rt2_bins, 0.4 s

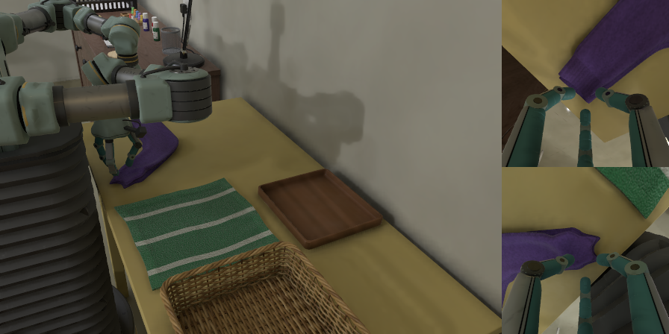R 297 -13 47, 0 -1 -100, -99 -14 0, 40, tips 0 -28 147, 25 14 147, -24 14 147. L 405 294 47, 0 0 -100, -9 -100 0, 36, tips 0 26 146, 23 -13 147, -23 -13 147. Base. Camera 191 -984 634, 37 76 -53, 91 -42 3

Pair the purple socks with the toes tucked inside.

0 128 122 126 129 129 185 184 128 128 128 128 128 128 128 128 128 132 133 126 128 128 151 190 128 128 128 128 128 128 128 128 128 128 128 128
